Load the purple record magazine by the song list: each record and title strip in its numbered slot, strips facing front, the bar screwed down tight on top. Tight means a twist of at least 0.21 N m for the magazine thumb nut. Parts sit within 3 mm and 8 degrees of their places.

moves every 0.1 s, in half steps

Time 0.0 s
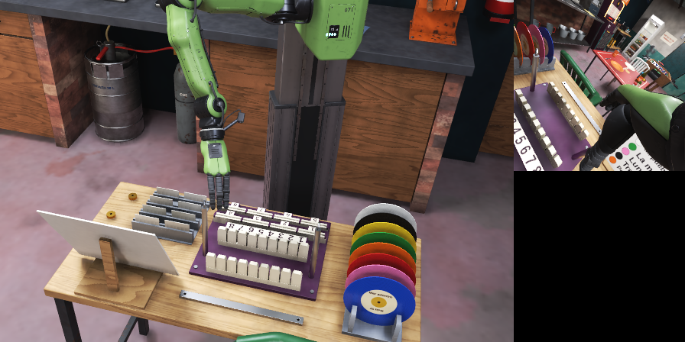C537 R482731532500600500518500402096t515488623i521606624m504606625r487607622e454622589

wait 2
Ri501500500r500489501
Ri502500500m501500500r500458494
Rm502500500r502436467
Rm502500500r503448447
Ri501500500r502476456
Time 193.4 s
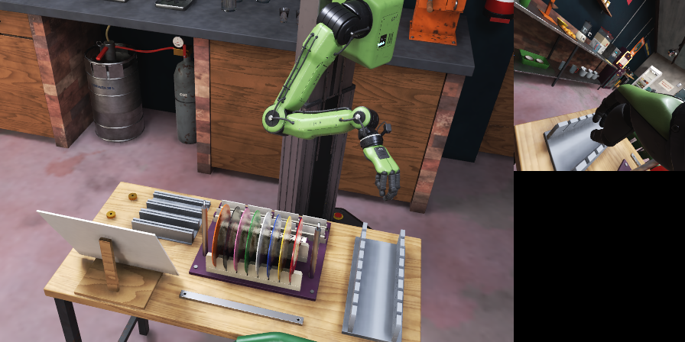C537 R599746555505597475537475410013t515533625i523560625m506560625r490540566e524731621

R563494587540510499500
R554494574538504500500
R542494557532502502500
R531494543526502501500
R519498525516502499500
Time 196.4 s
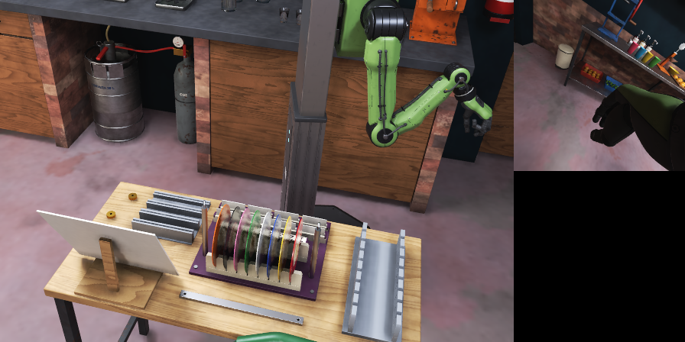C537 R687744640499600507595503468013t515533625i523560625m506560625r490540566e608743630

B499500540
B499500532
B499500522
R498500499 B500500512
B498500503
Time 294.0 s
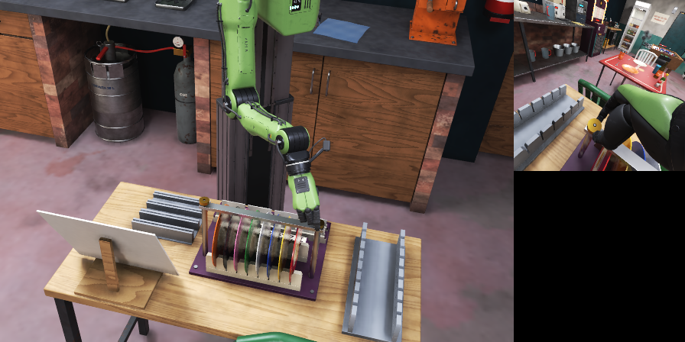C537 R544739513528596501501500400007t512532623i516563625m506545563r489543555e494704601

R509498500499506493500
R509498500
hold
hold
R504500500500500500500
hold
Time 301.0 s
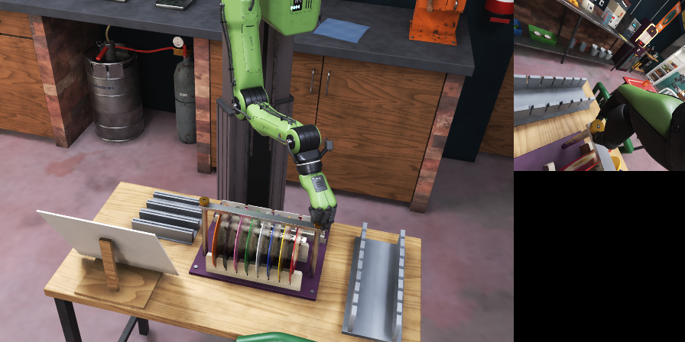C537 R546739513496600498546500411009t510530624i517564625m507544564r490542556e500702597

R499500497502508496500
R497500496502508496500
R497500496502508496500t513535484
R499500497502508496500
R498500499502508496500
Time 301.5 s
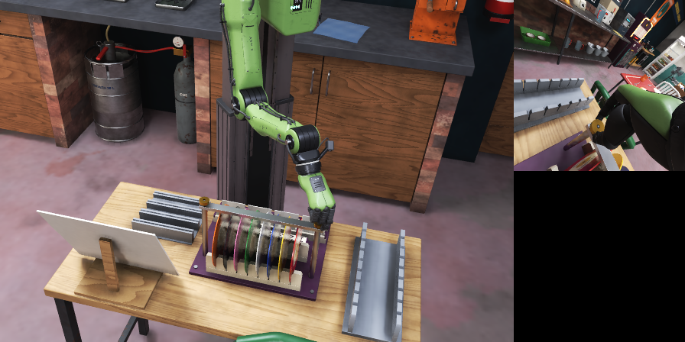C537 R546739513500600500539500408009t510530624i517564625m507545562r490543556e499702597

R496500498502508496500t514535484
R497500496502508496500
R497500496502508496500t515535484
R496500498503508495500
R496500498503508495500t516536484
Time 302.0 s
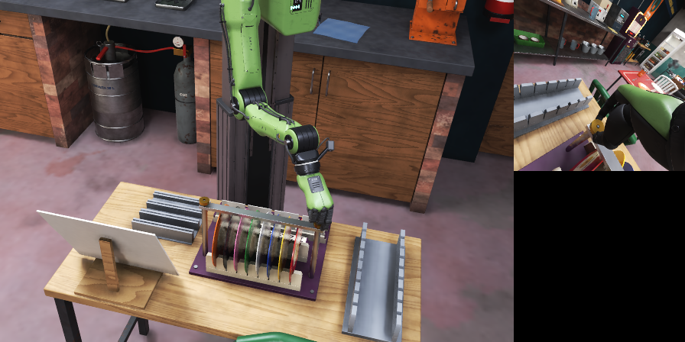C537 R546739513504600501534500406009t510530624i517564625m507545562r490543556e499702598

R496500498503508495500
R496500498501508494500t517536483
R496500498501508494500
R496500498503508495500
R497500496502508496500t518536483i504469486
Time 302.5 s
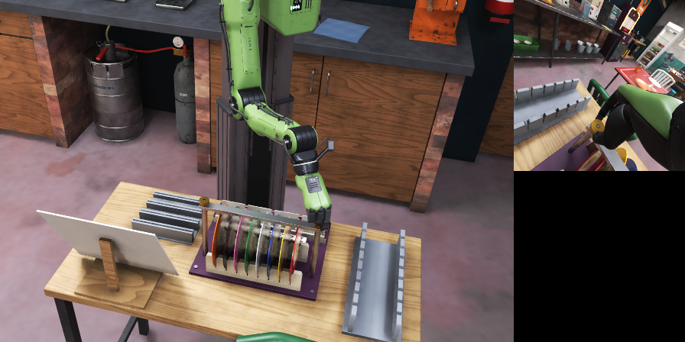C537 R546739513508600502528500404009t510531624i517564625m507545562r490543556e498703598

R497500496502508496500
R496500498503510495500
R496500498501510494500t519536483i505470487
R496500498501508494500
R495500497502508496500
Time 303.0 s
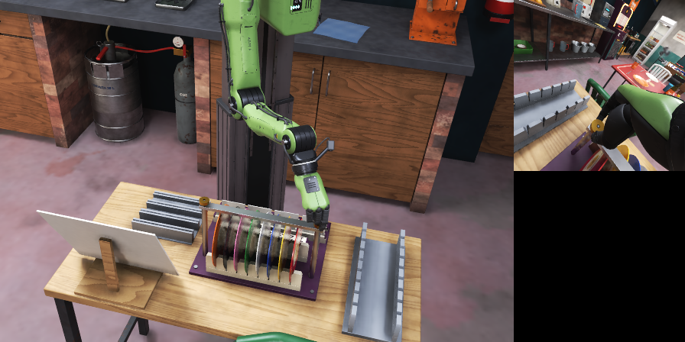C537 R546739513513599503521500402010t513530624i515565625m507545562r490543556e497703599

R495500496503510495500
R497500496501510494500
R497500496501510494500
R495500496500508496500
R495500496500508496500
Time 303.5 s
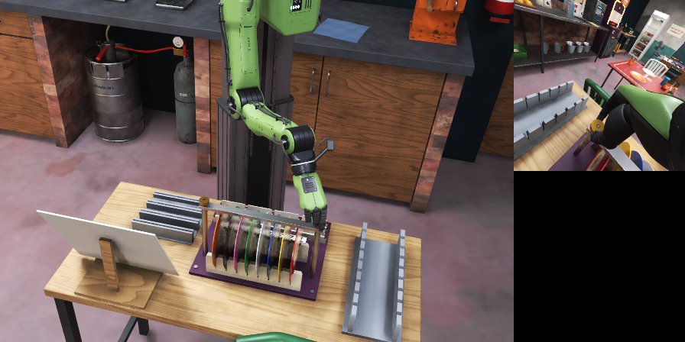C537 R546739513518598503515500401010t514530624i515565625m507545562r490543556e497703599

R495500496501510494500
R495500496501510494500
R495500496501510494500
hold
R495500496501506498500
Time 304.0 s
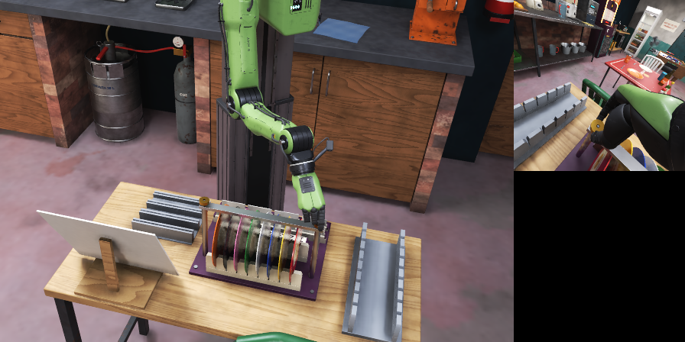C537 R546739513522597502509500400010t513530624i515565625m507545562r490543556e496703600

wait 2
Rt513529489i504477491
Rt505510498i501492498
R497500496t500499500i500501500
R497500496500502500500t500498500i499502500
Rt501497500i499503500
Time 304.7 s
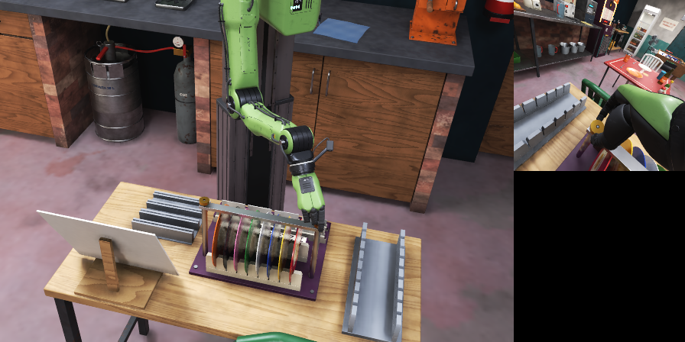C537 R546739513523597502508500400014t512527625i515566625m507545562r490543556e496703600

Rt502497500i500504500
Rt502490499i500509500m500499505r500498504
Rt502491499i500506500m500499506r500497506
Rt501495500i500504500m500500506r500498508
Rt501500500m500500506
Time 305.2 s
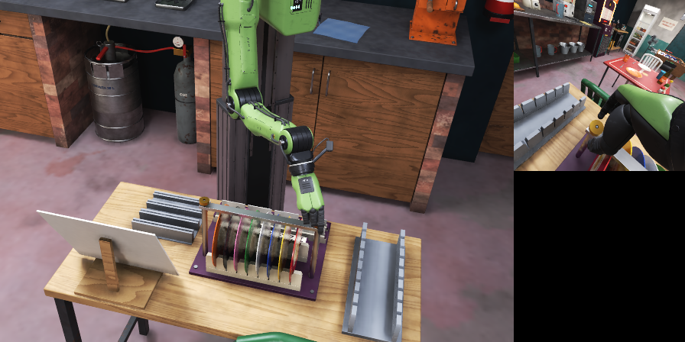C537 R546739513523597502508500400027t515517624i515574625m507544568r490540563e495703600

Rm500500506r500500504
hold
R500498500r500500502
R502496501
R502492501
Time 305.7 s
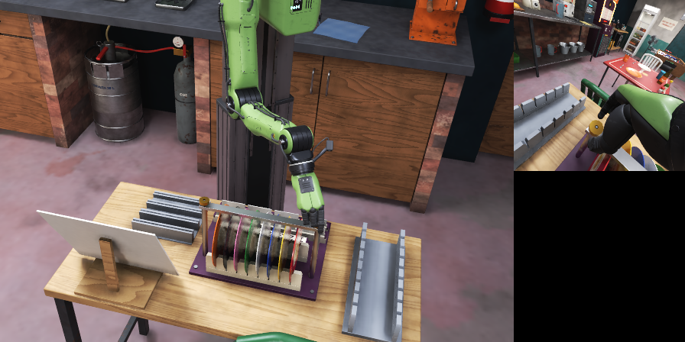C537 R546739513523597502508500400025t515519624i515574625m507544574r490540566e495703600

R501488503
R500486500
R500492500
hold
hold
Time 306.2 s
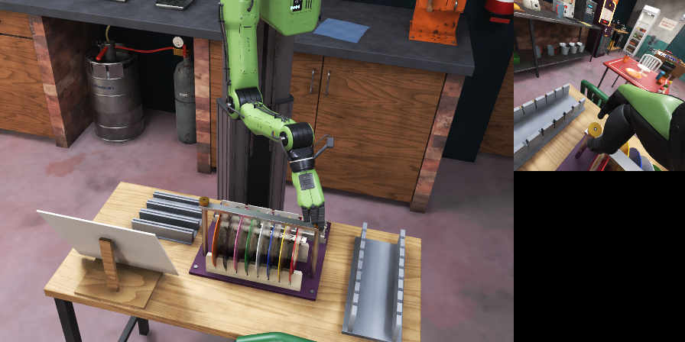C537 R546737513523597502508500400025t515519624i515574625m507544574r490540566e495703599

R499482502t500492500i500509500
R497462505t500489500i500511500
R490448517
R481442535499500502500t500495500
R476440546
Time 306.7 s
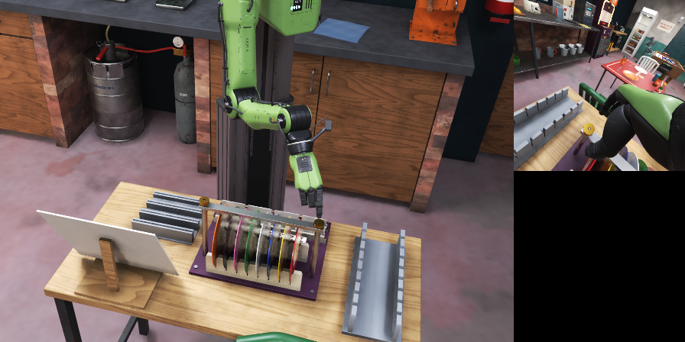C537 R543725518522598501507499400041t515508624i515585625m507544574r490540566e494704601

R477442549
R482454542
R487466532
R494482517502500501500
hold
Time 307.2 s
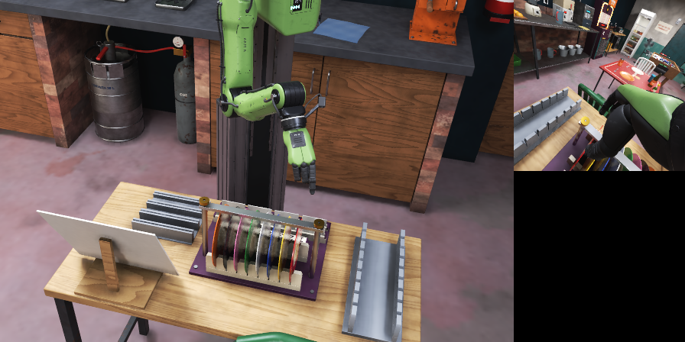C537 R539715527522598501507500400042t515508624i515585625m507544574r490540566e491705604

R500500500
hold
R498500499500502500500t500506500i500496500
R484502501502506501500i500489500
R464506501504514502500t500506500i500490500
R446508501504520502500t500504500i500495500
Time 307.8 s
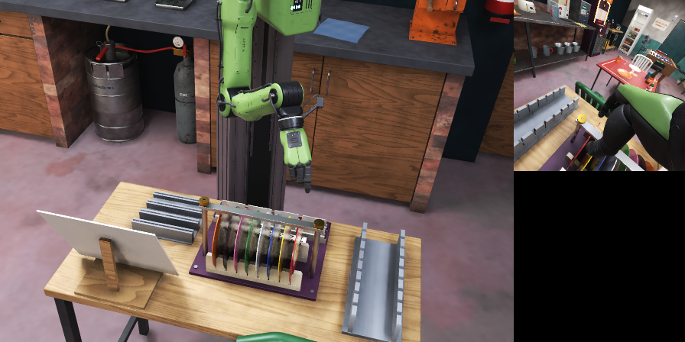C537 R535716527521598501502501400032t515513624i515577625m507544574r490540566e487705604

R430512503505526503500t500503500i500498500
R414514504506534505500t500503500
R403516505508540506500t500504500
R400516506507542508500t501505500i501493499r500500499
R400518506506542510500t500502500i500499500r500499500
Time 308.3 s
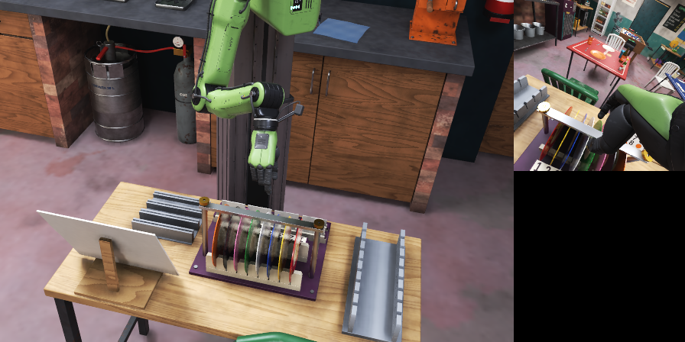C537 R512720528517599501469506405025t515519624i515574625m507544574r490540566e468702603

R400520506506542511500i500501500r500500501
R401520509506542511500r500500501
R403520510503542512500
R403522510503542512500
R403526510502540514500
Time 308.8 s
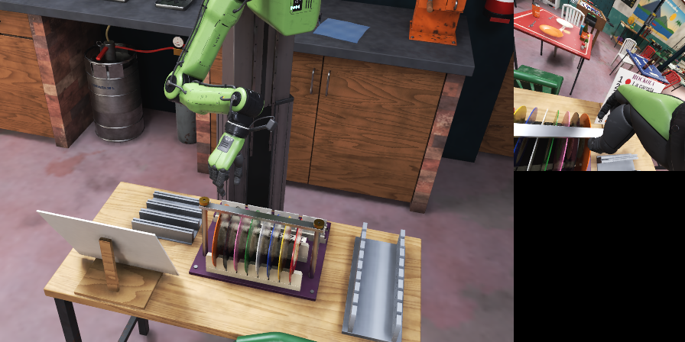C537 R488725530509600500438505422025t515519624i515574625m507544574r490540567e450694603

R409530510502534514500
R437532508499514511500
R467530504499496506500
R488524501501488503500
R497520501500486500500
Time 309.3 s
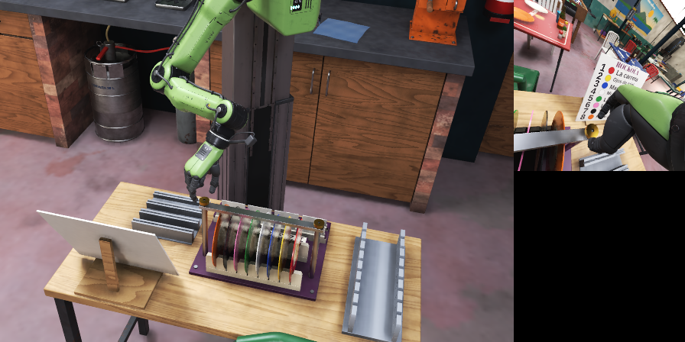C537 R471734531500600500427500432025t515519624i515574625m507544574r490540567e441690606

hold
R500502500500496500500
hold
hold
R500506500500498500500t500503500i500497500r500500499
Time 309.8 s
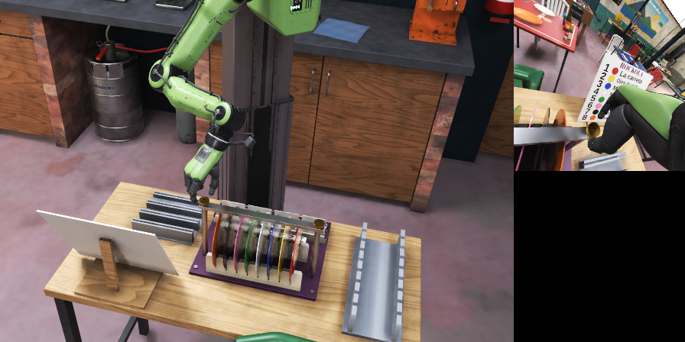C537 R470735531500600500430500428025t515519624i515574625m507544574r490540567e440689607

R500510500500494500500t501510499i501491499m500500499r500500498
R501512503500490500500t500504500i500497500m499500500r500500499
R501510503500490500500t500499500i500501500
R505508504500488500500m500500501r500500501
R507508508500486500500i499502500
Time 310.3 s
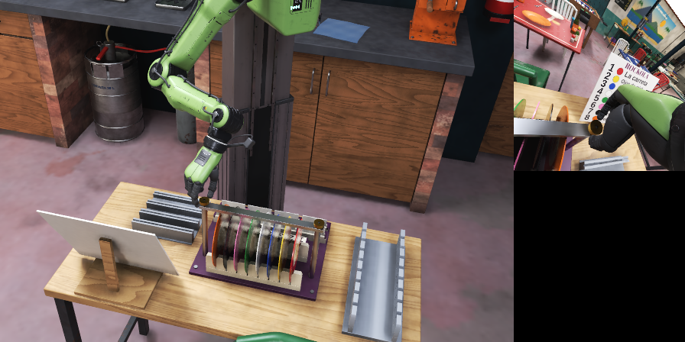C537 R471738532500600500436500423021t515522624i516572625m506544574r490540566e439689609

R509504513500486500500
R509500513500488500500
R506500510500492500500
hold
Ri501494500
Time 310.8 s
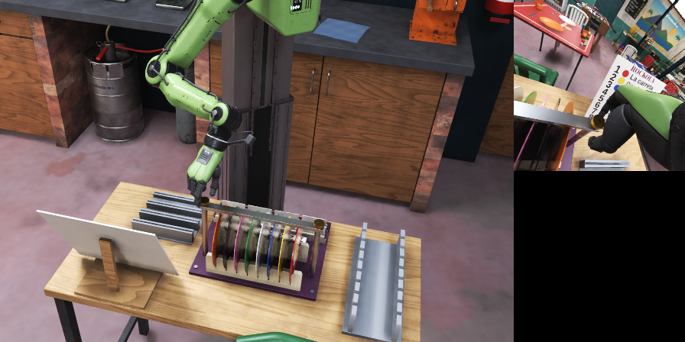C537 R472739534500600500444500417024t515521624i515577626m506544574r490540566e437688612

hold
R501500503i501492499
R499500506i501491499
R498500510500502500500i501490499
R496500514
R497502516i501489498
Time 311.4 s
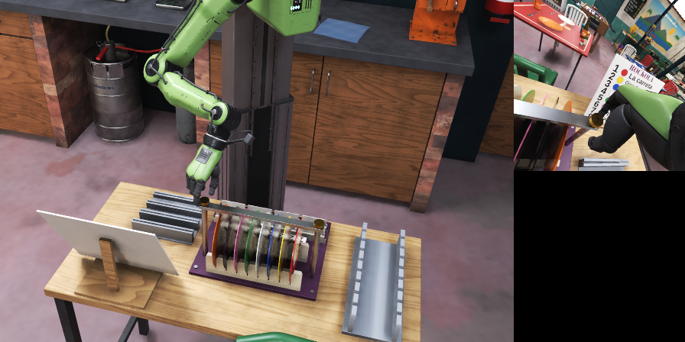C537 R471739535500600500443500418024t515521624i515577626m506544574r490540566e436687612

R499500517500498500500i501488498
R501500516i501488498
R507500514500496500500i501488498
R510500511500492500500i502489498
R513498510500490500500i502490499
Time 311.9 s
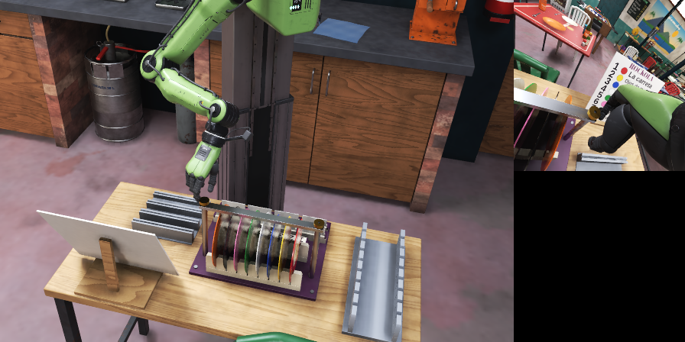C537 R471739539499600500447500415022t515521624i514572625m507544574r490540566e434686614

R515498509498488499500i502490499
R518498504498488499500
R520498500500488500500i502496500
R519500498500488500500i501501500
R516502494500490500500i501505501
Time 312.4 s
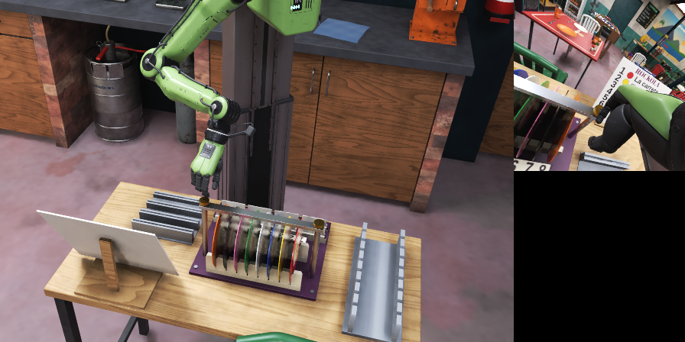C537 R474739540499600500456500410017t515521624i516561624m507544574r490540566e433685616

R512502493500492500500i500508501
R512502493500494500500i500510502
R511502490500496500500i499512502
R509504486i499512502
R505504485i498513502
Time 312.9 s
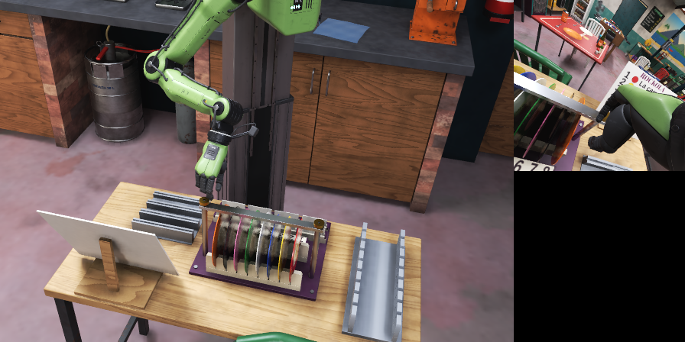C537 R477738539500600500459500409018t515521624i517565624m507544574r490540566e435687616

R502504486i498514502
R500504487500502500500i498515502
R498504486500504500500i498516501
R495504487500506500500i498515501
R493502488500506500500i498510500
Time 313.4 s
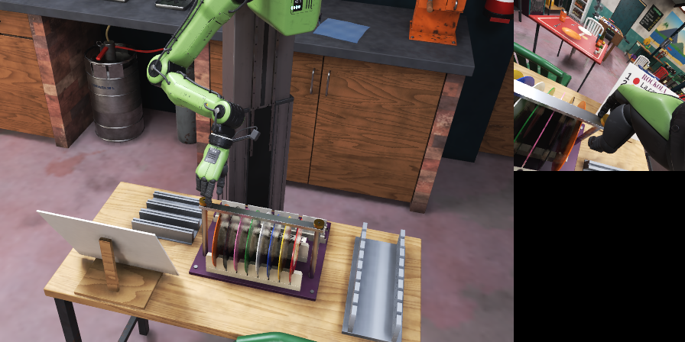C537 R477739535500600500457500410026t515521624i515580626m506544574r490540566e438689614

R492500489500508500500i498505500
R494500490500508500500i499499499
R493500492500508500500i501492499
R491500496500510500500i501491499
R488498497500510500500i501493500
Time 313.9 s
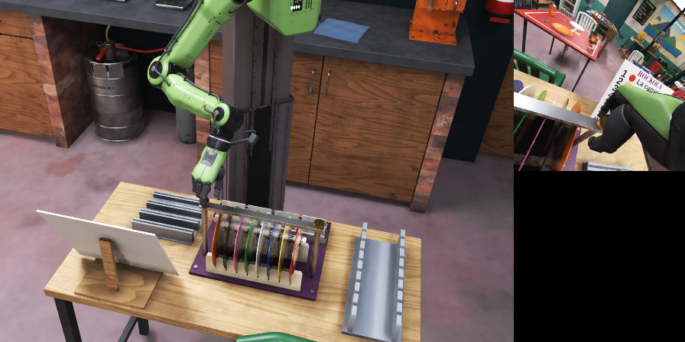C537 R475739533500600500451500413024t515521624i515577625m506544574r490540566e439689612

R489498499500510500500i500495500
R489500506500508500500i500496500
R487500509500508500500i500496500
R489500510500508500500i500495500
R491500514
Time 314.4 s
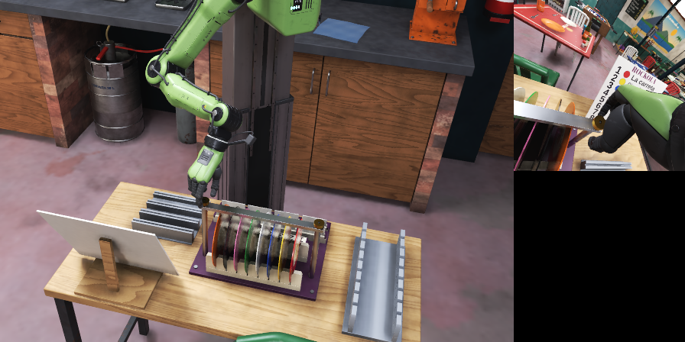C537 R472739534500600499444500417024t515521624i515576626m506544574r490540566e437688612

R493500514i500493499
R493500514502502501500
R497500516i500491499
R501500516500498500500i500490499
R502500514500496500500
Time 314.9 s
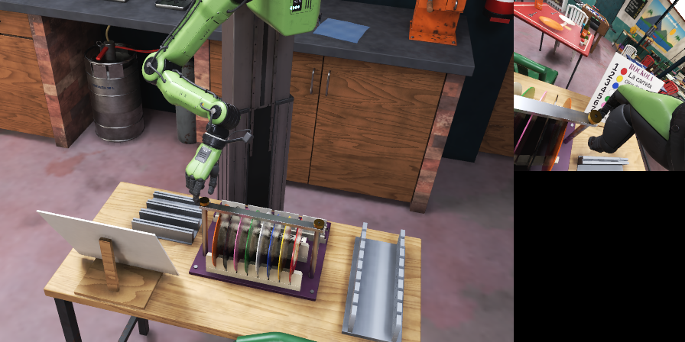C537 R471739536500600500444500417024t515521624i514576626m507544574r490540566e435687613

R504500515500494500500i501489498
R509498513500492500500
R512498512500490500500i502490498
R515498509498488499500
R520498505498486499500
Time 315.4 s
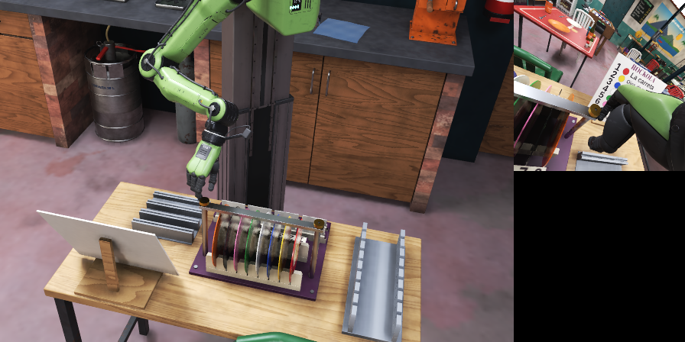C537 R471739540499600500450500413020t515521624i515569624m507544574r490540566e433685616

R522498501498486499500i502495499
R521498497498488499500i501499500
R518502495500490500500i501503501
R515502492500492500500i500506502
R513504491500492500500i500508502
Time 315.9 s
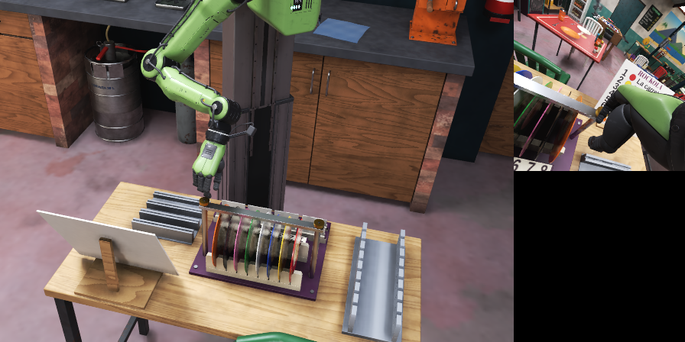C537 R475739540500600500458500409017t515521624i516562624m507544574r490540566e433686616

R511504490i499511502
R508504488i499512502
R507504486i499513502
R504504486i499515502
R500504487500502500500i498516502
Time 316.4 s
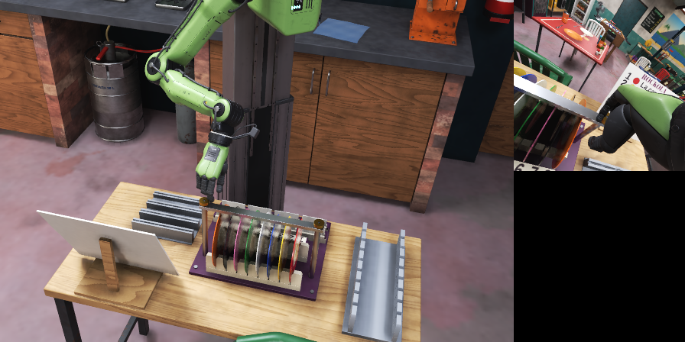C537 R478739537500600499460499409020t515521624i517567625m507544574r490540566e436688615

R497504488500504500500i498516501
R495504487502506501500i497514501
R492502489502506501500
R494500490500508500500i498503500
R495500491500508500500i500496500
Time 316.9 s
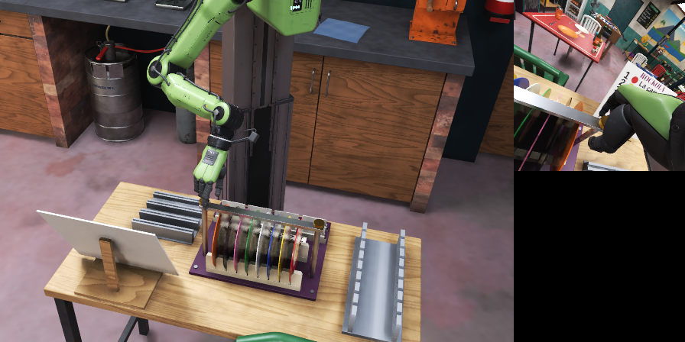C537 R476739534500600500454500411027t515521624i514582626m506544574r490540566e438689613

R494500495500508500500i501491499
R491498496500508500500i501491499
R488498497500510500500
R488500501500510500500i500495500
R488500507500508500500i500496500
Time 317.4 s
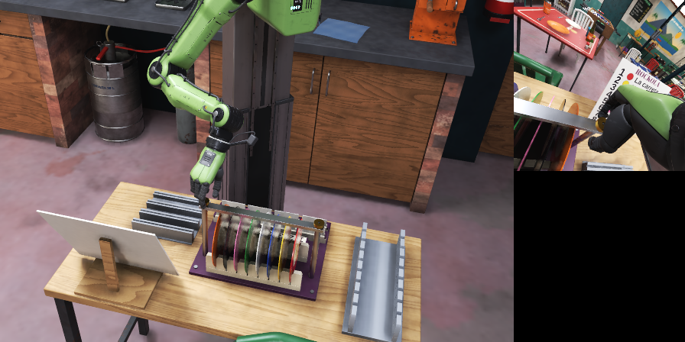C537 R474739533500600500448500415023t515521624i515575625m506544574r490540566e438689611

R487500509500506500500i500496500
R489500510500506500500i500495499
R491500514i500494499
R493500514500504500500i500493499
R495500515i500492499
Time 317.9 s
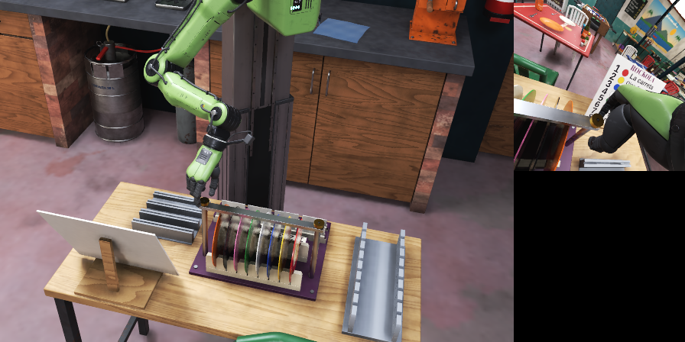C537 R471739535500600499444500417024t515521624i515576626m506544574r490540566e436688612

R499500517i500491499
R501500516500498500500
R504500515500496500500i501490499
R507498514500492500500i502490499
R510498511500490500500i502490499
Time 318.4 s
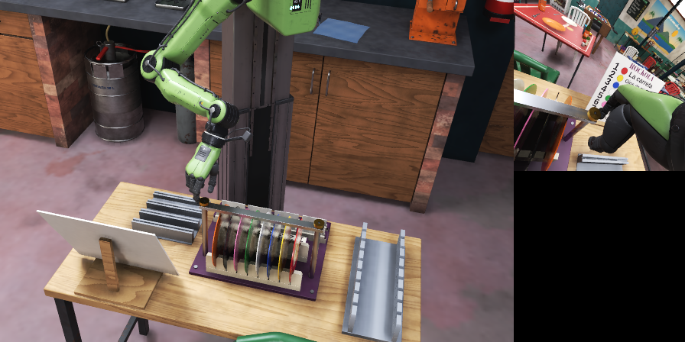C537 R471739538500600500446500416023t515521624i514575626m507544574r490540566e434686614

R513500510500488500500i502489498
R515498509500488500500
R519498507500488500500i503489498
R523498502498486499500
R525496498499486497500
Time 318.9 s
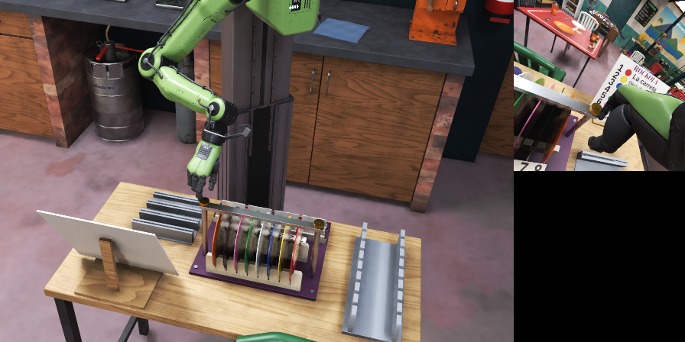C537 R471740541499600500454500411022t515521624i514573625m507544574r490540566e432685616

R504500497500502500500i503491499
Ri503490499
hold
R507498499500498500500i501497500
Ri502499500
